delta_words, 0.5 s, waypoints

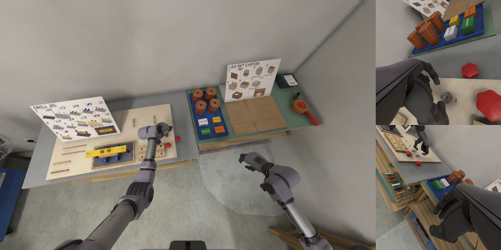R 320 740 90, 0 100 0, -57 0 82, 22, tips 15 29 124, 22 66 126, 5 65 125, -11 40 66, -27 38 60. L -161 872 324, 0 100 0, -64 0 -77, 21, tips 15 -21 108, 23 -72 110, 5 -43 74, -11 -40 66, -27 -38 59. Base. Head 0 66. Camera 928, 0 91 41, 100 0 0

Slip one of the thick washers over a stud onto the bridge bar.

R right 0 close 1t500501500i500501500m500500500r500500500l500500499 L down 31 open 1t500500500i500500500m500500499r500500500l500500499 B500500500 E501500
